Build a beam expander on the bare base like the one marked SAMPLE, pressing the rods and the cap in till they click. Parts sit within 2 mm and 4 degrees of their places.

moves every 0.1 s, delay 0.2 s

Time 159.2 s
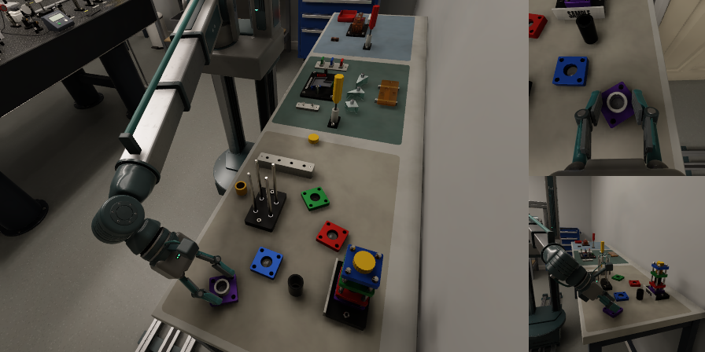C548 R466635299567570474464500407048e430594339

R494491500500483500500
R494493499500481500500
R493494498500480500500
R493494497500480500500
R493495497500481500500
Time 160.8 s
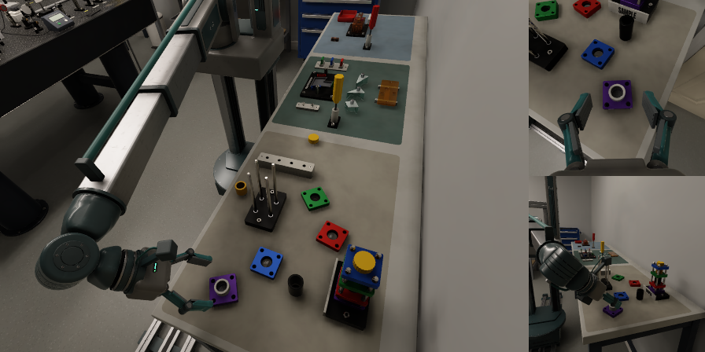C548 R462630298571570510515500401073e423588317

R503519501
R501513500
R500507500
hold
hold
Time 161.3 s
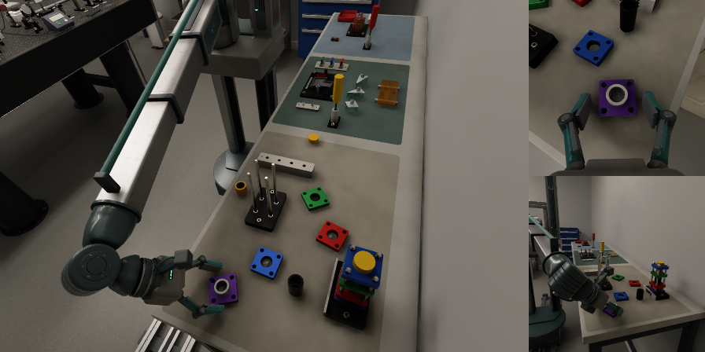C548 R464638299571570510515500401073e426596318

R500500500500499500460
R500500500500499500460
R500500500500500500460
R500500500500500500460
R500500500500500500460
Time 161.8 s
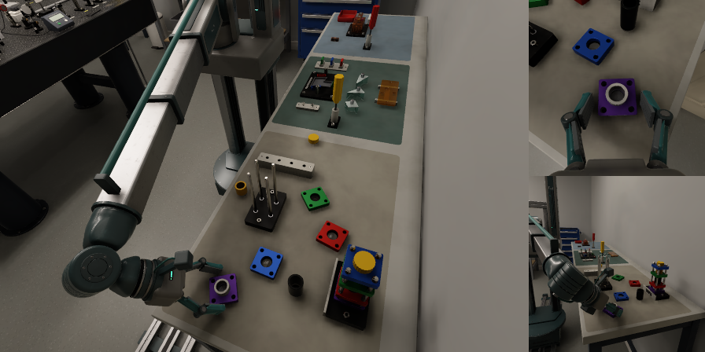C548 R464639299571570511516500401063e426597317

R500500500500500500490
R500494500500501500490
R500484500500502500490
R501469503500505500500
R503455507500508500500
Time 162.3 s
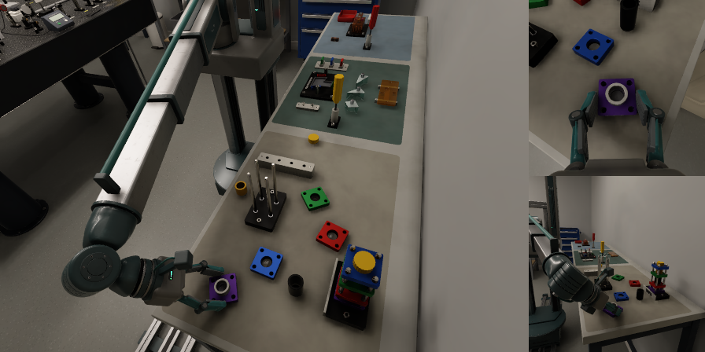C548 R464638299571570510515500401055e426597317

R506447514500510500500
R509445521500511499500
R512448528500511499500
R515453534500511499500
R517459540500511500500
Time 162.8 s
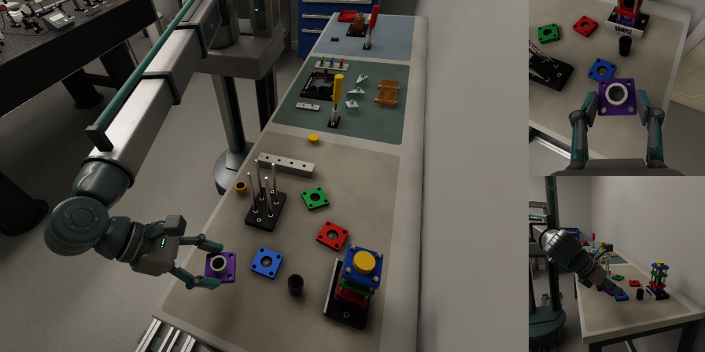C548 R466618304572570501502500400055e427580326

R519464545500512500500
R520469548500512500500
R521473550500512500500
R521477551500511499500
R522479552500511499500
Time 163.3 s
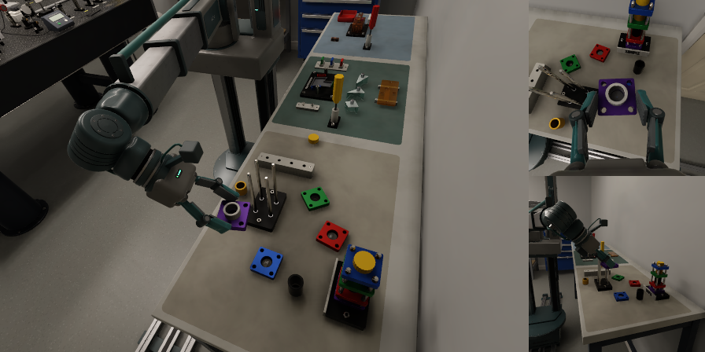C548 R475601322571570488484500401055e435564351

R521485551500511499500
R520492549500511500500
R516502539500509500500
R510510525500506500500
R505513511
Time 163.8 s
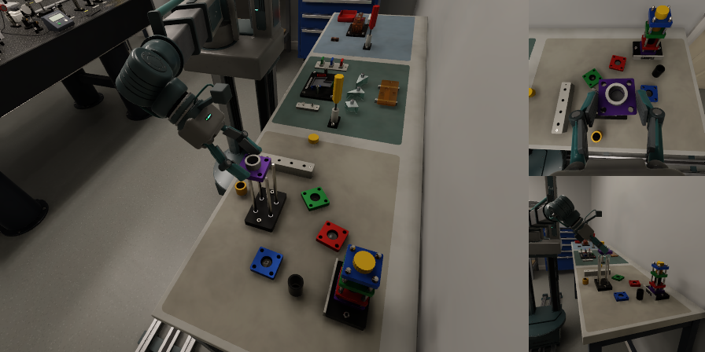C548 R485594345568570476467500406055e445558381

hold
R500504501
hold
hold
R500500500
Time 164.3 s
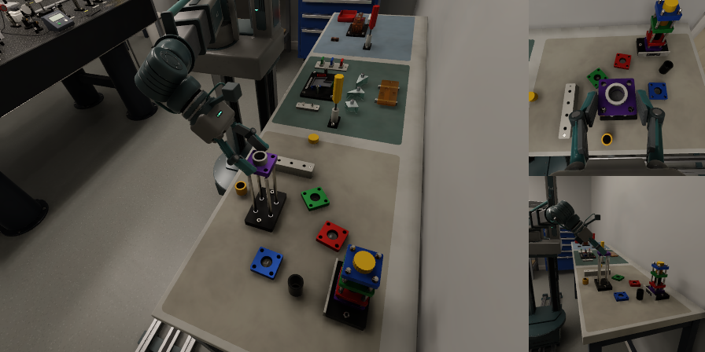C548 R487597349567569473463500407055e448561389

hold
R500503500
R500506500
R500508500
R500507499
R500507500
R500508500
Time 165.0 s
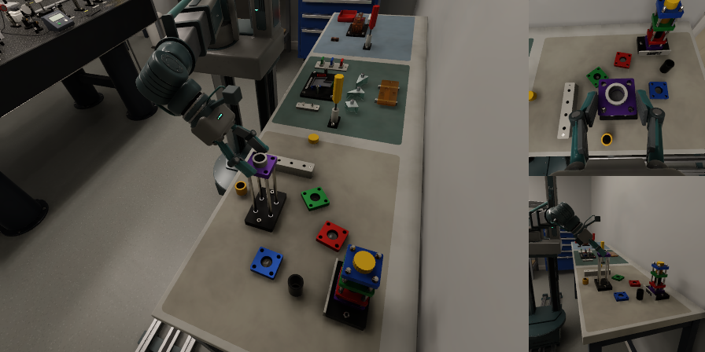C548 R487599349567570473463500407055e448562389

R500515500
R500524500
R500532500
R500537500
R500539500
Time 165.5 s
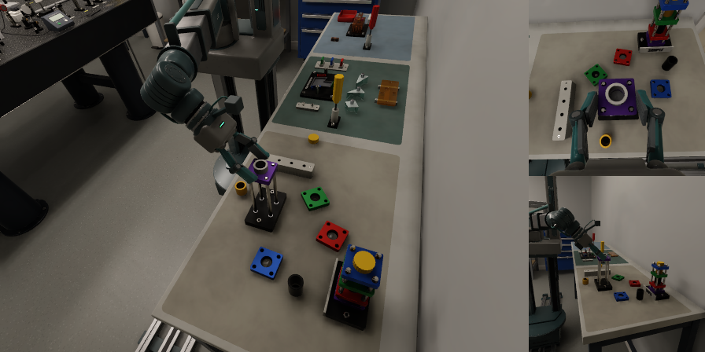C548 R487605349567569473463500407055e448567389

R500539500
R500539500
R500539500
R500535500
R500530500
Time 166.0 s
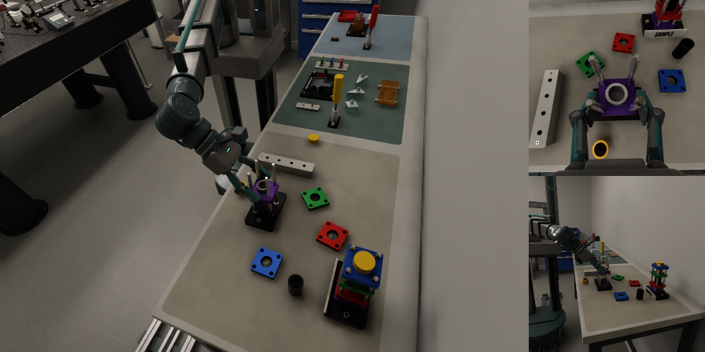C548 R487622349567569473463500407055e448582389

R501522500
R500515500
hold
R500504500
hold
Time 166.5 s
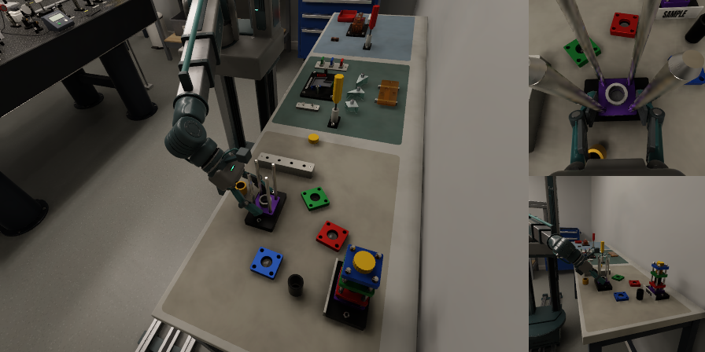C548 R487634349567570473463500407055e448592389

hold
R500500500
hold
hold
hold
R500500500500500500513
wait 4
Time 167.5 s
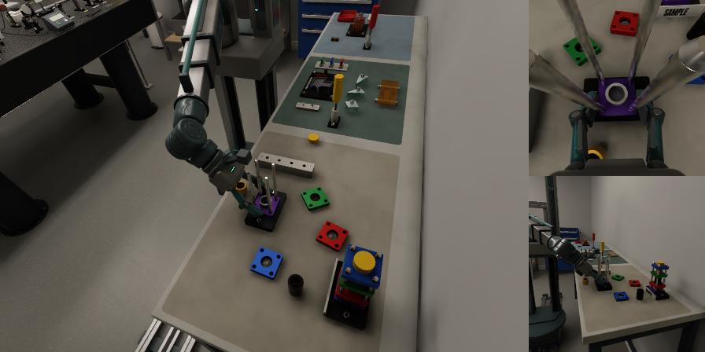C548 R487635349567569473463500407057e448593389

hold
R497497501
R489490503500501500500
R479480505500503500500
R467469505500506499500
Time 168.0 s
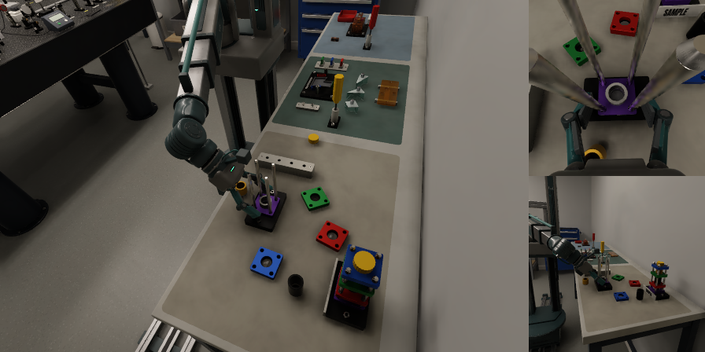C548 R486634349567569473463500407068e448593389

R460463499500508499500
R459464487500508499500
R465472473500508499479
R476484458499508499500
R489493448499508499500
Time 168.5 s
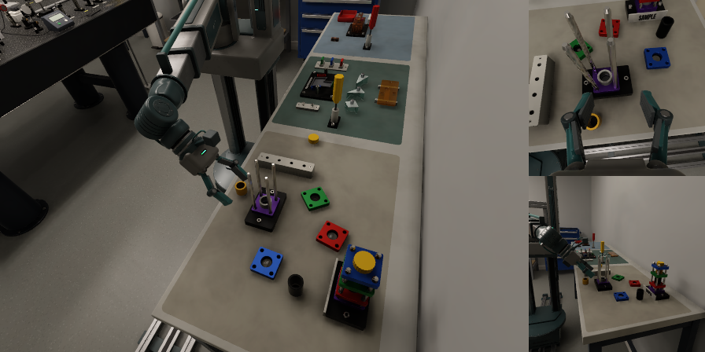C548 R471621348565569467455500411068e437582393

R505500444499508499500
R520504445499508499500
R533505449499509499500
R542505453499509499500
R549504457499509499500
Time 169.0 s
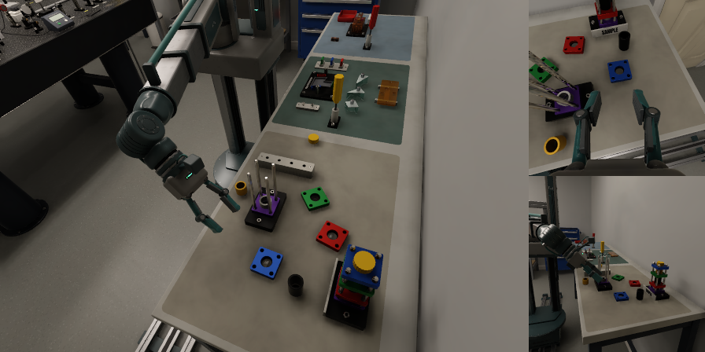C548 R470619326561567459444500417047e435580376

R551504461499509499500
R553503465499509499500
R549503470499509499500
R540502477499507499500
R527502485
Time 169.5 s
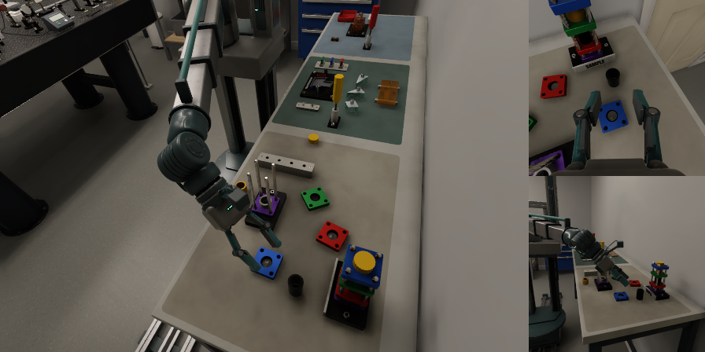C548 R492620307556566450433500426047e455582361

R514501493500502500500
hold
hold
hold
R503507496
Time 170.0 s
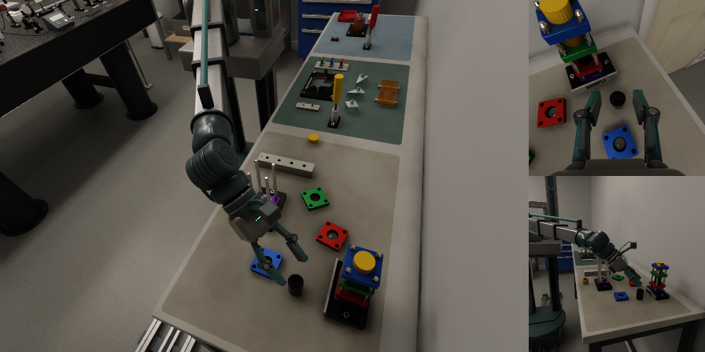C548 R501621302553566447429500429047e467583357

R507515492
R508521492
R506521495
R503516498
R501511499
hold
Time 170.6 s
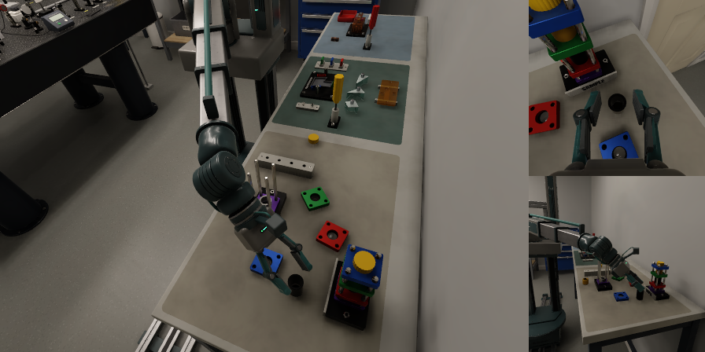C548 R503627299553566447429500429047e469588354

R500503500
hold
R500500500500500500460
R500500500500500500460
R500500500500500500460
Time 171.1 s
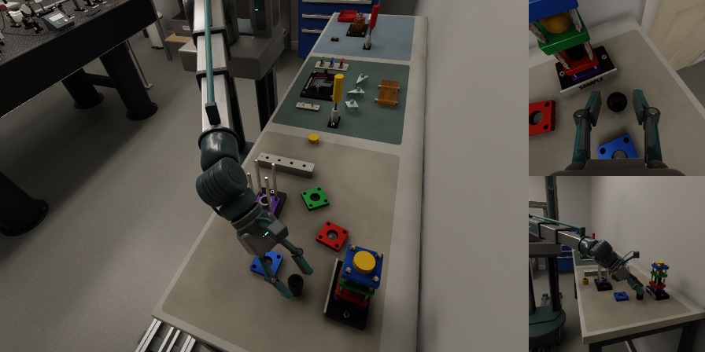C548 R503630299553566447429500429047e469591354

R500500500500500500460
R500500500500500500466
hold
R501494501
R502483503500501500500
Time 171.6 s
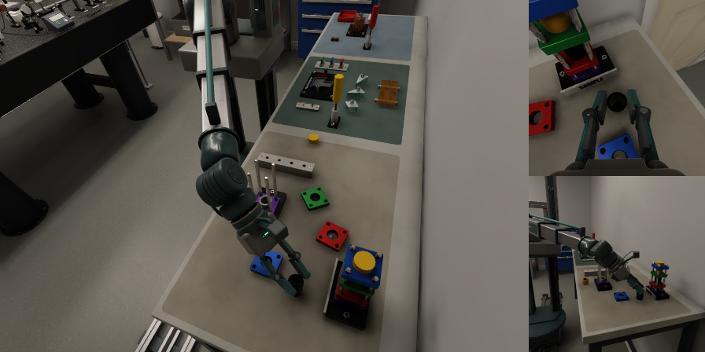C548 R503630299553566447429500429030e469591354

R507471510500503500500
R516463522500505500500
R526463534500506500500
R532468542500506500500
R535476546500506500500
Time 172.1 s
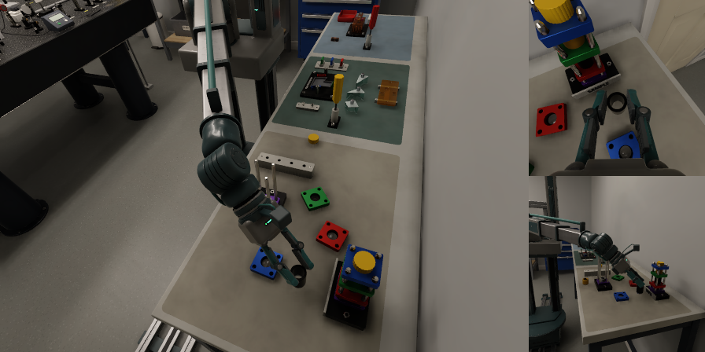C548 R506622302552566445427500431029e472583358

R535485547500506500500
R533499543500506500500
R528516536500505500500
R520528525500504499500
R511530514500503499500
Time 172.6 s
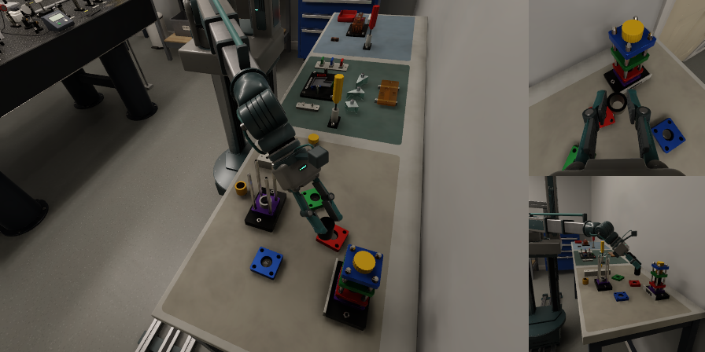C548 R521612321546566441421500439029e488575379

R504524506500502500500
R501513502
hold
hold
hold
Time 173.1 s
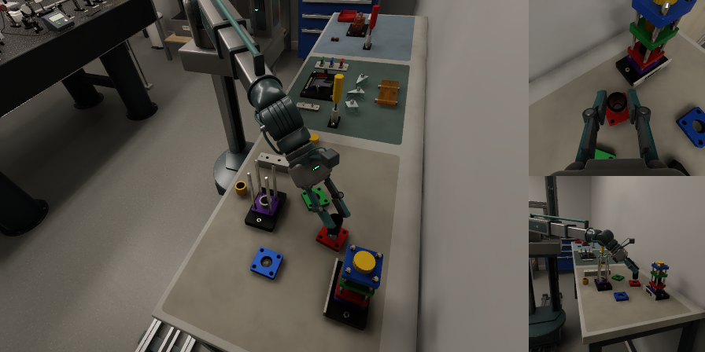C548 R526623328543566438418500443029e493584387

R500504500
R500508500
R500509500
R500507500
R500506500
